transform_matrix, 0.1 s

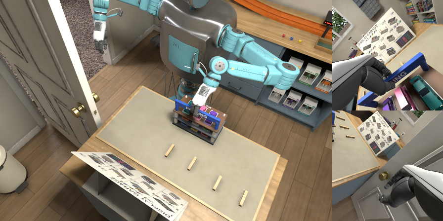R 471 -250 1111, 0 0 -100, 90 43 0, 10, tips 15 29 124, 15 65 125, 7 43 74. L 455 297 1049, 5 1 -100, -99 -12 -5, 6, tips 15 -35 124, 22 -55 125, 4 -56 124. Base. Camera 1045 565 1910, -48 -35 -81, -62 79 2
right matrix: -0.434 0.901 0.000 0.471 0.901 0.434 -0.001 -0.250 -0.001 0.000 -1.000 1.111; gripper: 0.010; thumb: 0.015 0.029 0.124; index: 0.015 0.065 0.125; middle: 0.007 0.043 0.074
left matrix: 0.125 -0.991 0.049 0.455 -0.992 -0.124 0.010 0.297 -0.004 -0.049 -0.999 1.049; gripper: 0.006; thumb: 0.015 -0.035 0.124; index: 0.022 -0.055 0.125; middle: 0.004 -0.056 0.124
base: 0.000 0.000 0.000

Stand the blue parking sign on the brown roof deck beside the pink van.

right matrix: -0.434 0.901 -0.001 0.473 0.901 0.434 -0.001 -0.250 -0.001 -0.001 -1.000 1.111; index: 0.016 0.064 0.125; middle: 0.006 0.043 0.074
left matrix: 0.125 -0.992 0.030 0.454 -0.992 -0.124 0.007 0.297 -0.003 -0.030 -1.000 1.042; gripper: 0.000; thumb: 0.019 -0.065 0.111; index: 0.019 -0.036 0.116; middle: 0.005 -0.046 0.120
